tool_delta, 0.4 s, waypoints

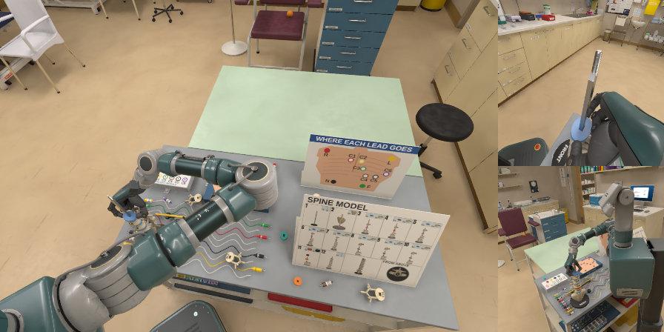R -410 732 325, -3 87 -49, -100 -1 5, 25, tips 18 19 106, 16 75 107, 6 45 63, -10 43 56, -22 42 51. Base. Camera 969, -4 82 58, 100 5 0

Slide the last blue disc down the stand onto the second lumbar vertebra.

R502500496500500500504t498497501i499503501m500500500r500500500l501499501 B500500500
